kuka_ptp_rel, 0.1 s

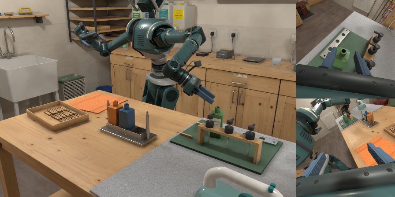R joints 52 32 -31 101 -57 87 -36, 393 -53 316, -36 88 -32, 93 31 -22, 110. L joints 54 104 -81 71 -125 91 116, 85 820 181, -66 50 -56, 61 79 -1, 46. Torso joints 477. Base. Camera 709 1738 565, -33 -88 -33, -94 35 -1

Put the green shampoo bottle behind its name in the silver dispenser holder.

L: PTP_REL {A1 -0.02, A2 -0.12, A3 0.01, A4 -0.27, A5 -0.01, A6 -0.09, A7 -0.12}
